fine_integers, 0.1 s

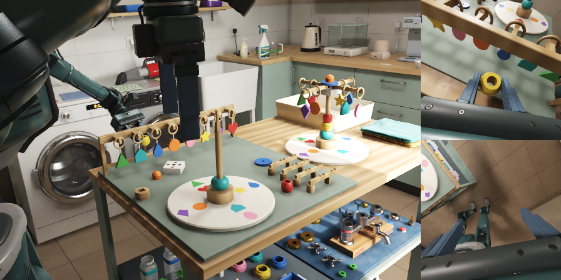R 339 -271 1237, 0 0 -100, 0 -100 0, 110. L 364 551 927, 46 -66 -60, -82 -57 0, 39. Base. Camera 252 -735 1372, 25 91 -34, 96 -28 -5
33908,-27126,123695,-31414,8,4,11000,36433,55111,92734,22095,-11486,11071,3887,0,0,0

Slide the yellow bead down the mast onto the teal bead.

33928,-27102,123694,-31414,8,2,11000,35745,56392,96019,22124,-11444,11096,2892,-12,10,1
